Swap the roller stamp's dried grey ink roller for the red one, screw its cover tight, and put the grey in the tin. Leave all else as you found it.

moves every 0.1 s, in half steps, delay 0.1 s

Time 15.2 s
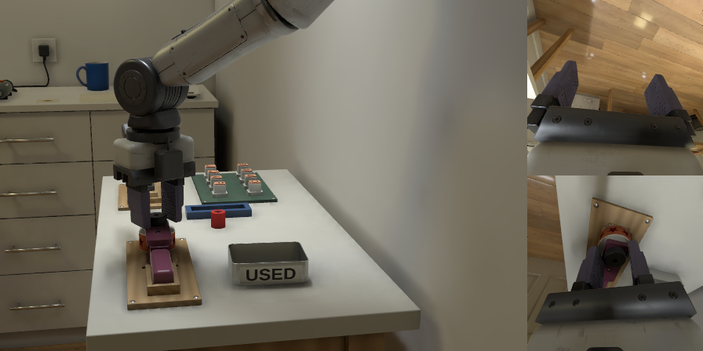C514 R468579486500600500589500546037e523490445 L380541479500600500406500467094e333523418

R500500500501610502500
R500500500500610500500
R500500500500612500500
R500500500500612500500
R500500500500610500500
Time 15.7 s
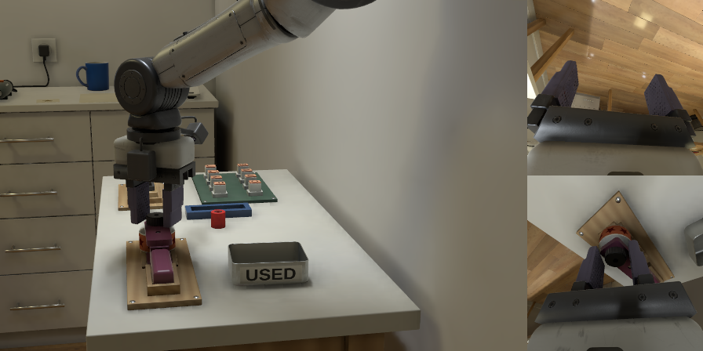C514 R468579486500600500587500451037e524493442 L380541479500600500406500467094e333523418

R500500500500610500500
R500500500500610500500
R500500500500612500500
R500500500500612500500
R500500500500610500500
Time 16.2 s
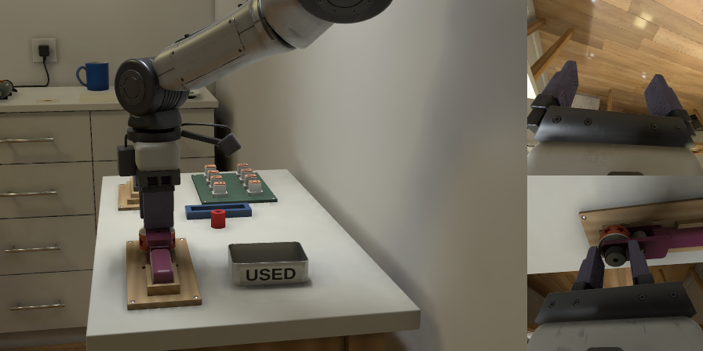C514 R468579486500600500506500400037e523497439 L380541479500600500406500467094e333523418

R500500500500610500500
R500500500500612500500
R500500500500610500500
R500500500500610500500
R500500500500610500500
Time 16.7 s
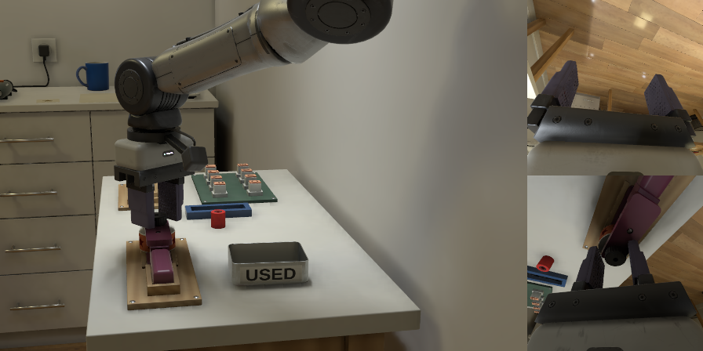C514 R468579486500600500426500432037e523501435 L380541479500600500406500467094e333523418

R500502500500610500500
R500500500500612500500
R500500500500612500500
R498500501500612500500
R500502500500610500500
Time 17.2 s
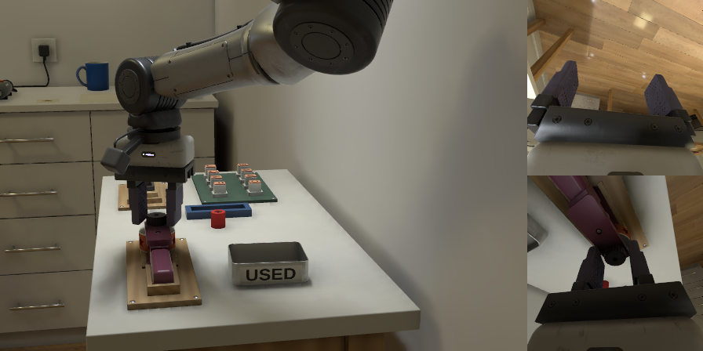C514 R468579486500600500406500535037e519510427 L380541479500600500406500467094e333523418

R499500498500610500500
R500500500500610500500
R500500500500610500500
R500500500500610500500
R499500498500610500500
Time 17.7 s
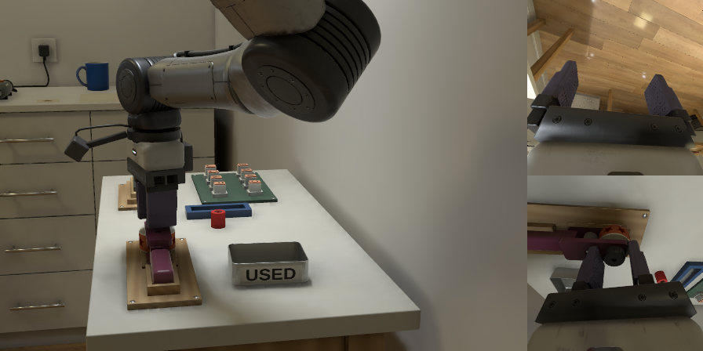C514 R468579486500600500477500597037e511521418 L380541479500600500406500467094e333523418

R500500500500610500500
R500502500500606500485e451540470
R500502500499582498500
R500500500501552497500
R498498501502526499500
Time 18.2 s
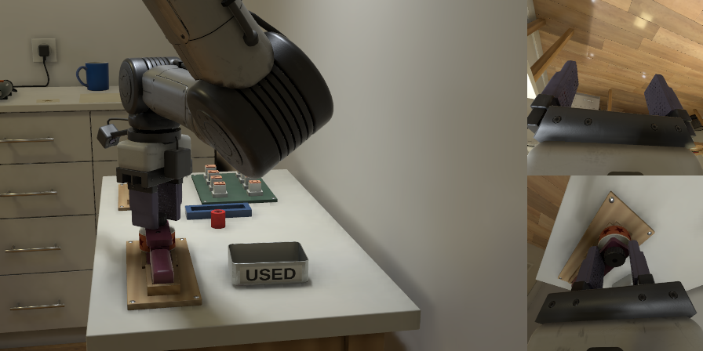C514 R468579486500600499559501581029e501530412 L380541479500600500406500467094e333523418

R500498500500508500491
R500500500500500500500
hold
hold
hold
R501500502500456500500
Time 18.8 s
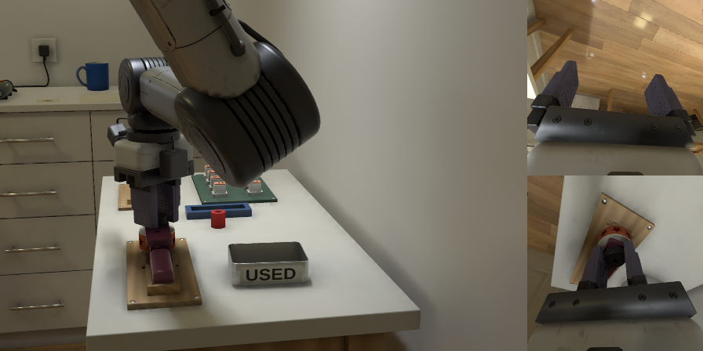C514 R468579486500600500565500576026e500531411 L380541479500600500406500467094e333523418

R501500502500412500500
R501498502500390500500e559452535
R500498500500390500500
R500498500500390500500
R500500500500390500500
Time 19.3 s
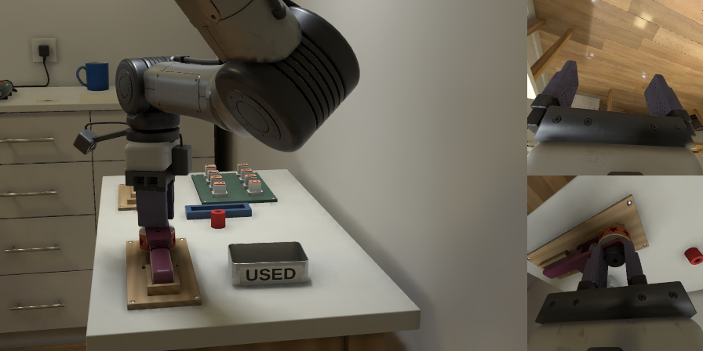C514 R468579486500600500491500600026e512520419 L380541479500600500406500467094e333523418

R500500500500390500500
R500500500500390500500
R500500500500390500500
R500498500500388500500
R500498500498388501500
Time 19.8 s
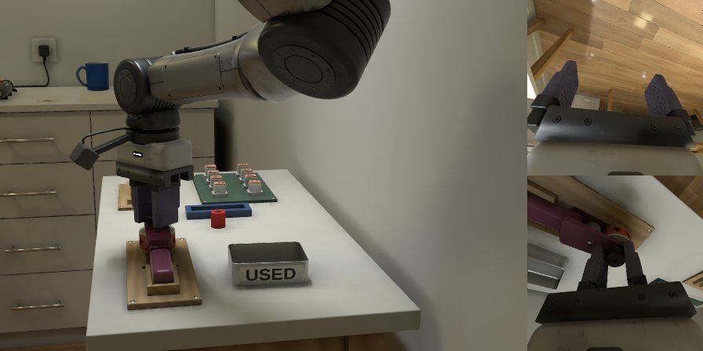C514 R467579486500600500412500547026e519510427 L380541479500600500406500467094e333523418

R500500500498390501500
R501500502500390500500
R500498500500390500500
R500498500500388500500
R500498500500388500500
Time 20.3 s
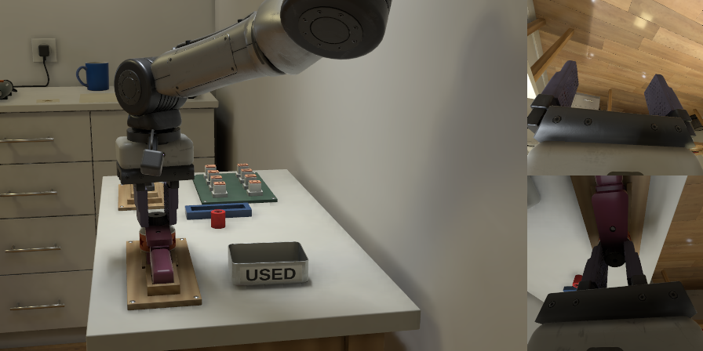C514 R468579486500600500408500461026e522503433 L380541479500600500406500467094e333523418

R500500500500388500500
R500500500499390498500
R500500500500390500500
R500498500500390500500
R500498500500390500500
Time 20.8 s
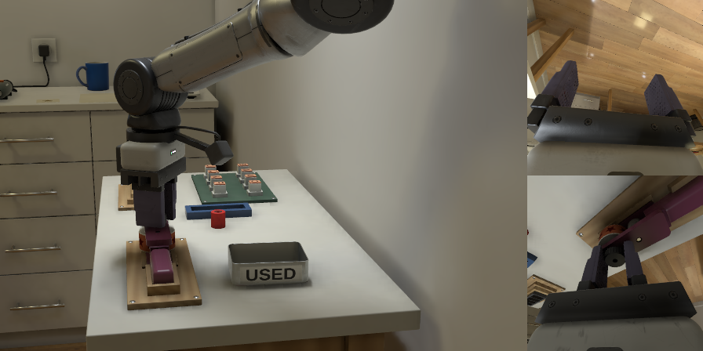C514 R467579486500600500493500400026e524496439 L380541479500600500406500467094e333523418

R500500500500388500500
R500500500500388500500
R500500500500388500500
R500498500502390499500
R501498502502390499500
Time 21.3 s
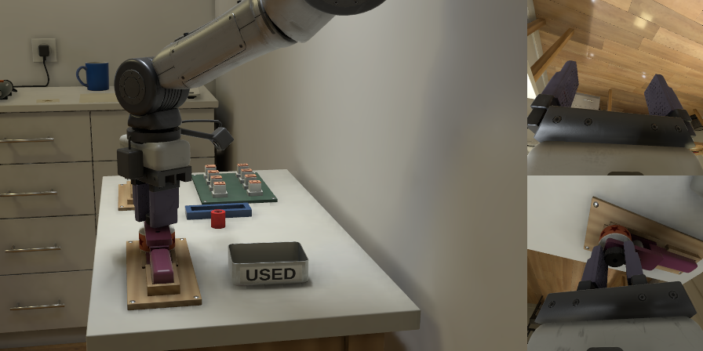C514 R467579486500600500580500440026e524493443 L380541479500600500406500467094e333523418

R501500502500390500500
R501500502500388500500
R500500500500388500500
R500500500500394500510
R500500500500418500500
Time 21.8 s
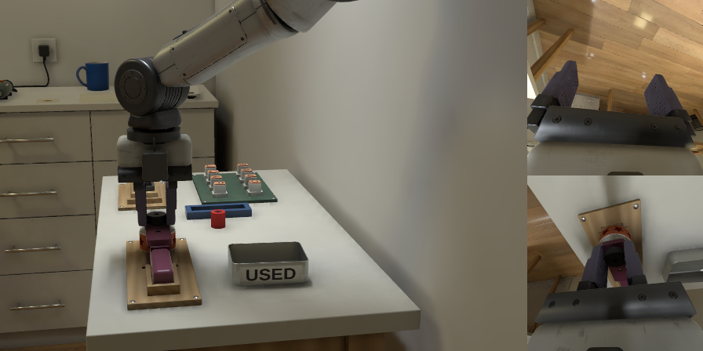C514 R468579486500600500594500534026e523490445 L380541479500600500406500467094e333523418

R500498500500448500500
R500500500500474500500
hold
hold
hold
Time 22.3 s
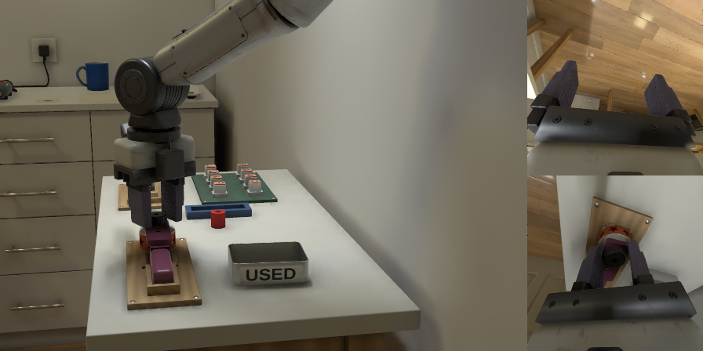C514 R468579486500600500578500563036e523489446 L380541479500600500406500467094e333523418

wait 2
R500500500500544500500
R500500500500588500500
R499500498500610500500
R500500500500610500500
R500500500500610500500
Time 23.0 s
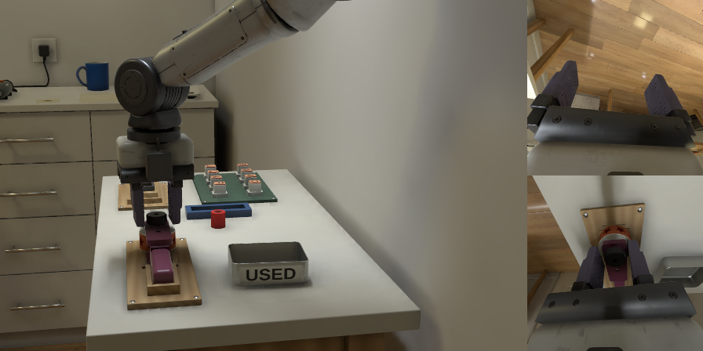C514 R467579486500600500600500509036e524491444 L380541479500600500406500467094e333523418

R500498500500610500500
R500498500500610500500
R500500500500610500500
R500502500500610500500
R500500500500610500500
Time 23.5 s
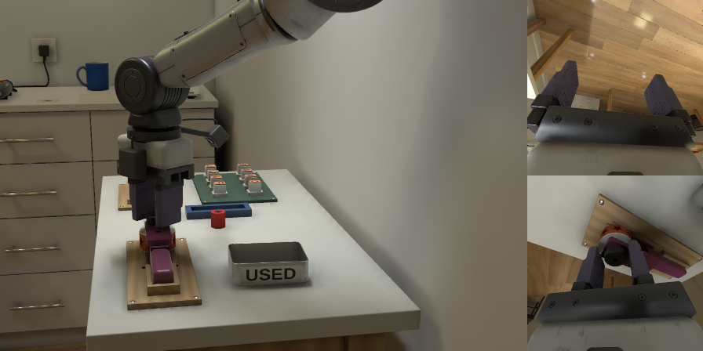C514 R468579486500600500562500422036e524494441 L380541479500600500406500467094e333523418

R500500500500610500500
R500500500500610500500
R500500500500612500500
R500500500500610500500
R500500500500610500500
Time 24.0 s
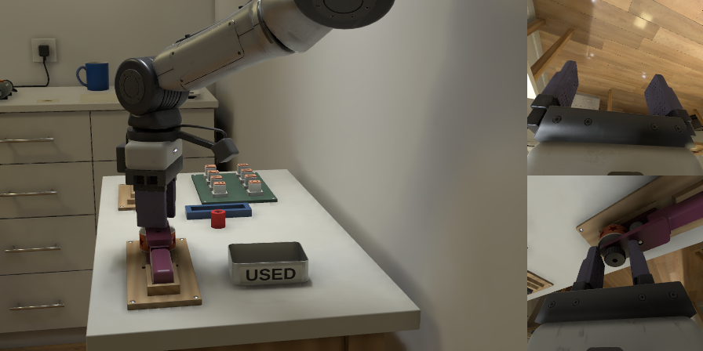C514 R468579486500600500468500405036e523498437 L380541479500600500406500467094e333523418

R500500500500610500500
R500500500500610500500
R500500500500610500500
R500500500500612500500
R500500500500610500500
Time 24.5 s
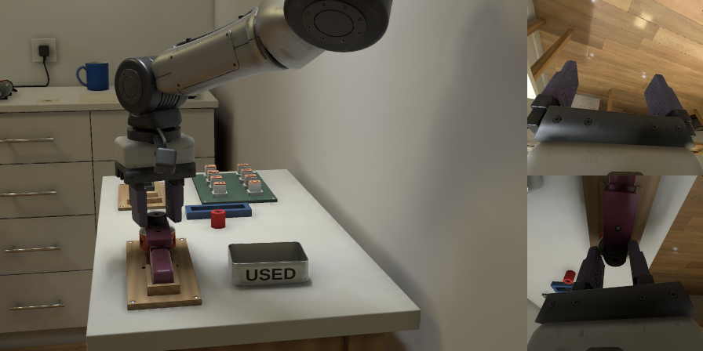C514 R468579486500600500403500474036e522504432 L380541479500600500406500467094e333523418

R500500500500610500500
R500500500500610500500
R499502498500610500500
R498500501500610500500
R500500500500610500500
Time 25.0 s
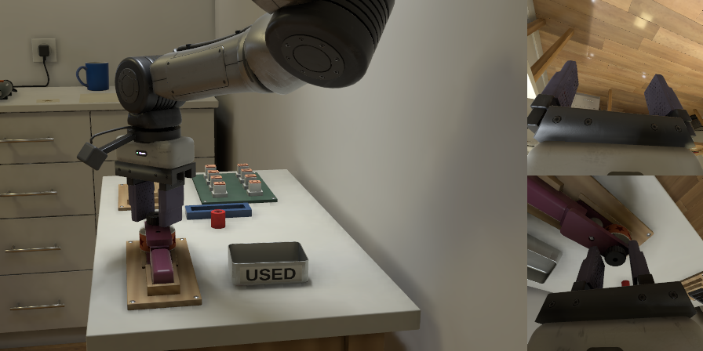C514 R468579486500600500426500567036e517513424 L380541479500600500406500467094e333523418

R500500500500610500500
R500500500500610500500
R497500499500610500500e463542468
R498500501500610500500
R500500500502606499485
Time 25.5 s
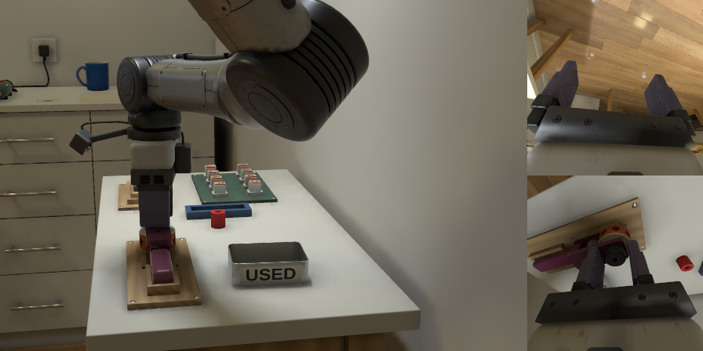C514 R467579486499600500515500599036e508524416 L380541479500600500406500467094e333523418

R500502500500582500500
R499502498500552500500
R501500502500526500500
hold
hold
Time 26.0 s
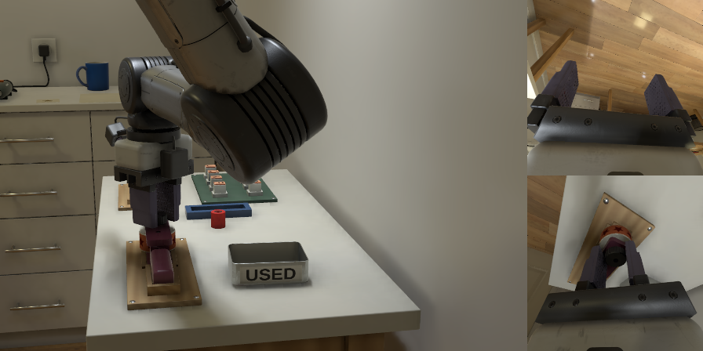C514 R468579486499600500564500577026e501530412 L380541479500600500406500467094e333523418

hold
R500500500500498500493
R500500500500500500504
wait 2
R500500500500456500500e528478516
R500500500500412500500
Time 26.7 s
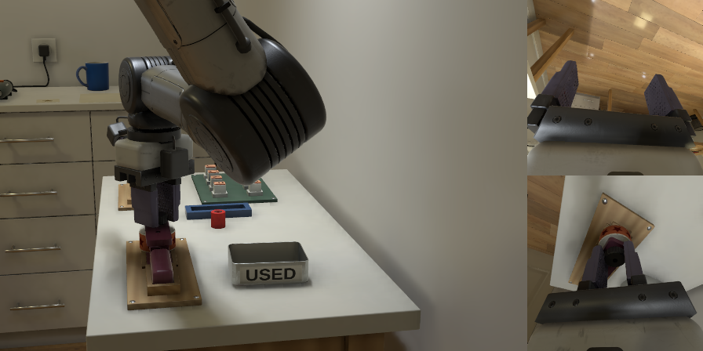C514 R467579486500600500555500583026e503529413 L379541479500600500406500467094e333523418

R501500502500390500500
R500500500500388500500
R500500500500390500500
R500500500500390500500e540452537
R500500500502390499500
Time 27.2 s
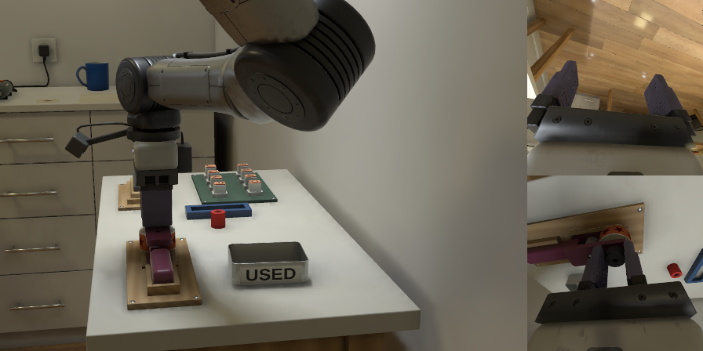C514 R467579486500600500461500592026e515517422 L380541479500600500406500467094e333523418

R500500500502390499500
R500500500500390500500
R500500500500390500500
R500500500500390500500
R500500500500390500500
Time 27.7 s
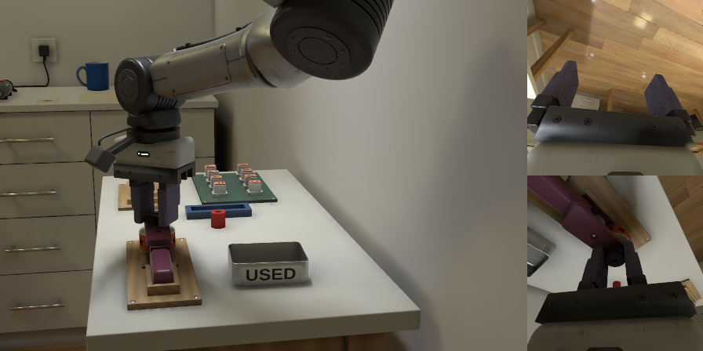C514 R467579486500600500402500518026e521507430 L380541479500600500406500467094e333523418

R500500500500390500500
R500500500500390500500
R500500500500388500500
R500500500500390500500
R500500500500390500500
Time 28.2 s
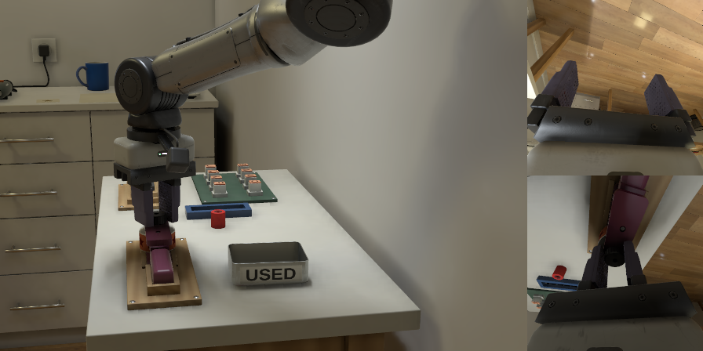C514 R467579486500600500425500434026e523501435 L380541479500600500406500467094e333523418

R500500500500390500500
R500500500500390500500
R500500500502388499500
R500500500502388499500
R500500500500390500500
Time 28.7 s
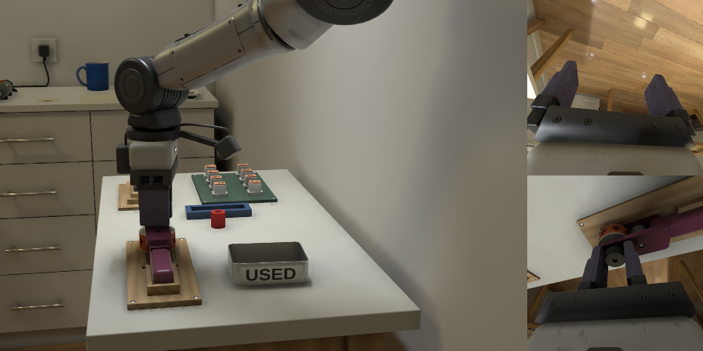C514 R467579486500600500523500403026e524495440 L380541479500600500406500467094e333523418

R500500500500390500500
R500500500502390499500
R500500500502390499500
R500500500500388500500
R500500500500388500500
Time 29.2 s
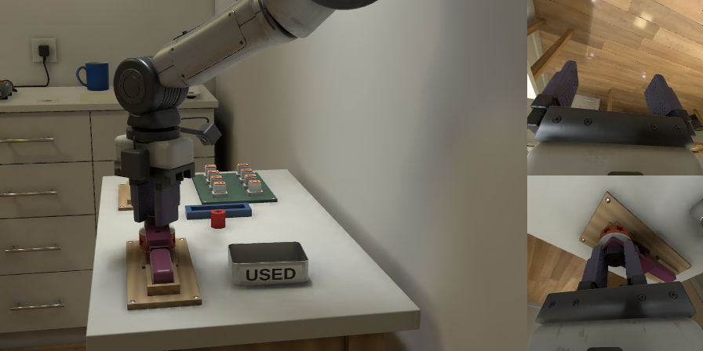C514 R467579486500600500594500466026e524492443 L380541479500600500406500467094e333523418

R500500500500390500500
R500500500500390500500
R500500500500394500510
R500500500500418500500
R500500500500446500500
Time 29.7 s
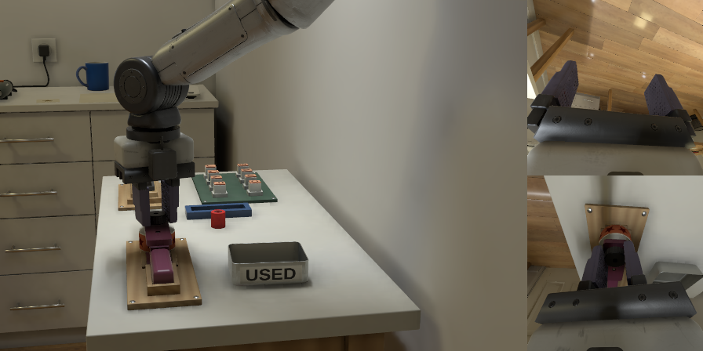C514 R467579486500600500584500554026e524489446 L380541479500600500406500467094e333523418

R500500500500474500500
hold
hold
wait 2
R500500500500544500500
R500500500500586500500
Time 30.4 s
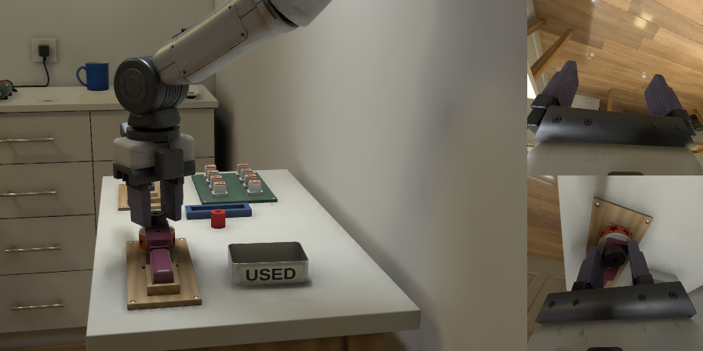C514 R467579486500600500579500561036e524489446 L380541479500600500406500467094e333523418

R502500499500608500500
R500500500500608500500
R500500500500608500500
R500500500500610500500
R502500499500610500500
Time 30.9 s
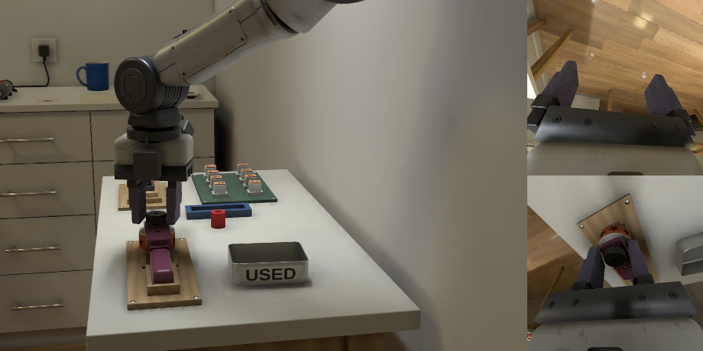C514 R467579486500600500598500481036e524491444 L380541479500600500406500467094e333523418

R500500500500610500500
R498500501500610500500
R500500500500604500485
R500500500500580500500
R500500500500554500500
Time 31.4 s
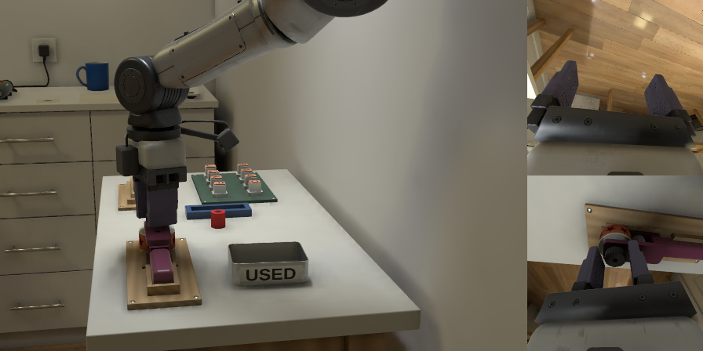C514 R468579486500600500532500405036e524495440 L380541479500600500406500467094e333523418

R500500500500528500500
hold
hold
hold
R500500500500498500492
hold
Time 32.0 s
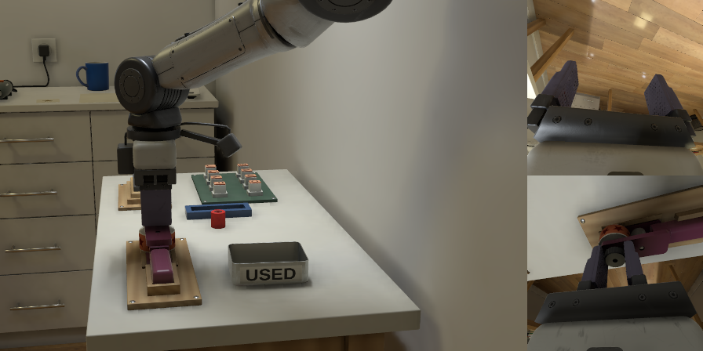C514 R468579486500600500515500401026e524495440 L380541479500600500406500467094e333523418

R500500500500500500500
hold
R500500500500492500500
R500500500500454500500
R500500500500414500500
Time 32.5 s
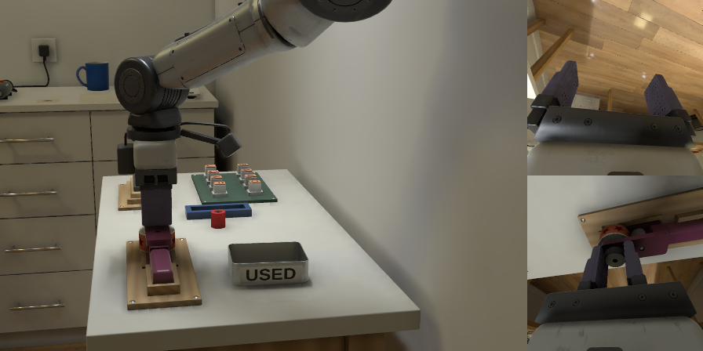C514 R468579486500600500528500404026e524495440 L380541479500600500406500467094e333523418

R500500500500392500500
R500500500500386500500
R500500500500386500500
R500500500500384500500
R500500500500384500500
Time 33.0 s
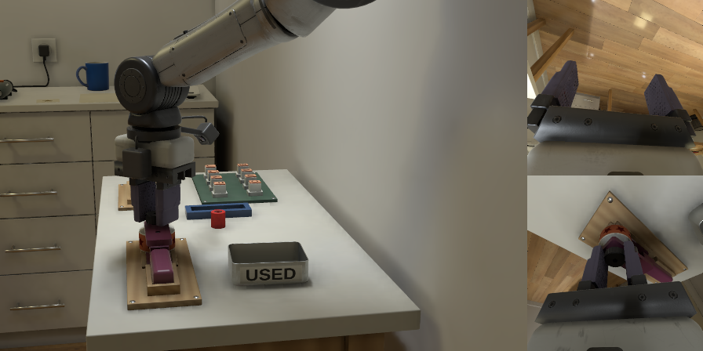C514 R467579486500600500596500472026e524491444 L380541479500600500406500467094e333523418

R500500500500386500500
R500500500500386500500
R500500500500394500500
R500500500500432500500
R500500500500472500500
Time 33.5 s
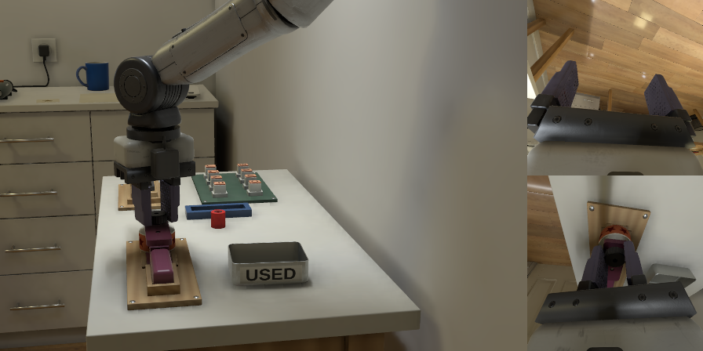C514 R467579486500600500582500557026e524489446 L380541479500600500406500467094e333523418

hold
hold
R500496500
R500494500
hold
hold
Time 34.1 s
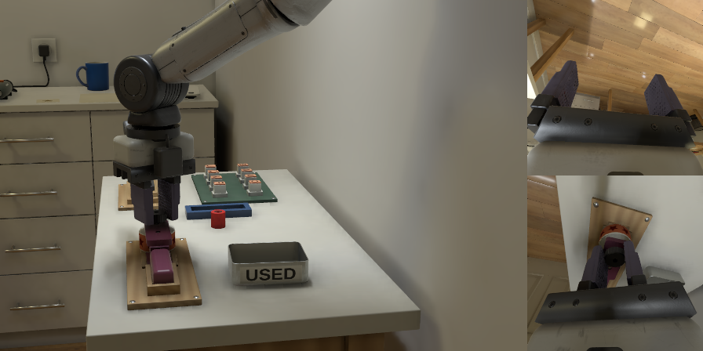C514 R467578486500600500580500559026e524488446 L380541479500600500406500467094e333523418

hold
R500486500
R499474503500502500500
R496472521500512500500
R491482542500524500500
R487498558500534500500
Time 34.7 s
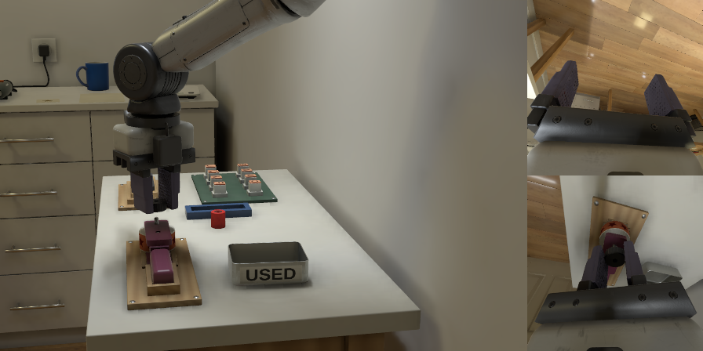C514 R467574489500600500584500555026e523487447 L380541479500600500406500467094e333523418

R484514564500536500500
R483528563500536500500
R485536559502536499500
R490542543502532499500
R494544526500526500500
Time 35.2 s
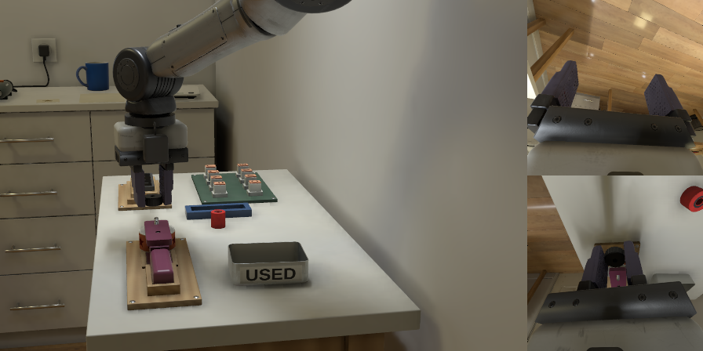C514 R463579505500600500597500525026e513497453 L380541479500600500406500467094e333523418

R500542512501516502500
R500538504
R500532500
R499524498
R500516500
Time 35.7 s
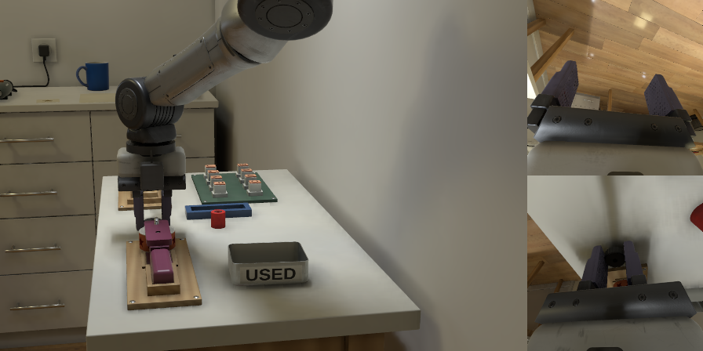C514 R463588507499600500599501516026e509501453 L380541479500600500406500467094e333523418

R500510500500500500512
hold
hold
hold
hold
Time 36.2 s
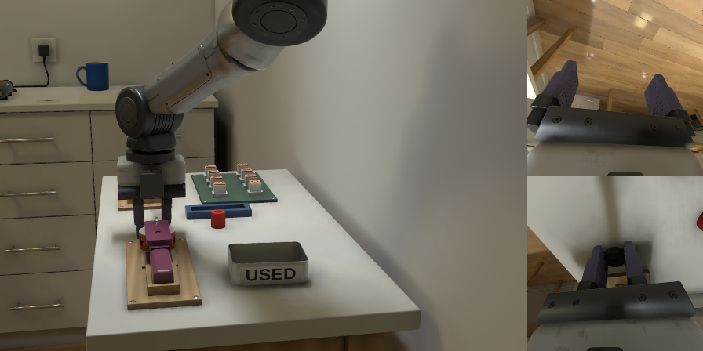C514 R463591507499600500599501516028e508502453 L380541479500600500406500467094e333523418

hold
hold
hold
R500488500
R500476500
R501464502
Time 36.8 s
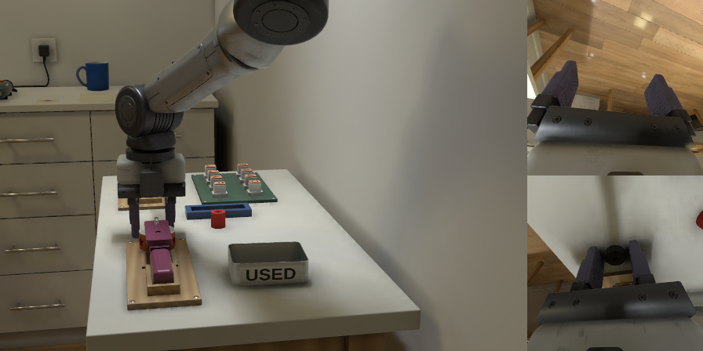C514 R463589507499600500599501516038e509501453 L380541479500600500406500467094e333523418

R501458497500500500512
R505448484
R507442464500498500500
R516450438
R518466418499498498500
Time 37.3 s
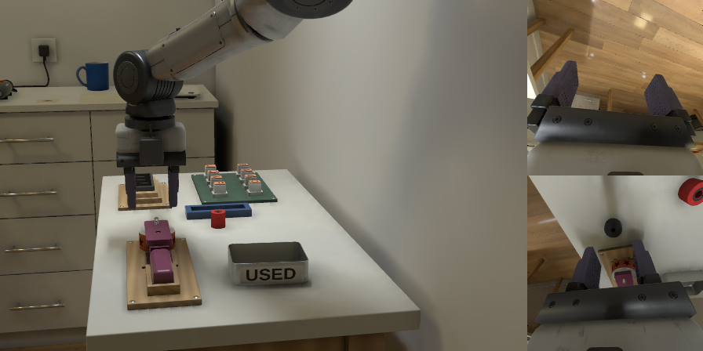C514 R464576500500600501599500517050e518493450 L380541479500600500406500467094e333523418

R520484406499498498500
R518492407
R517498421498498501500
R513500442
R507502468
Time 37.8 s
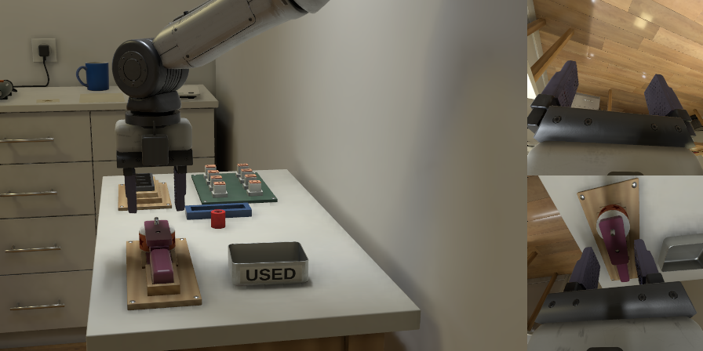C514 R469573479500600500598500518050e528484442 L380541479500600500406500467094e333523418

hold
hold
hold
R500512500500498500496
R500524500
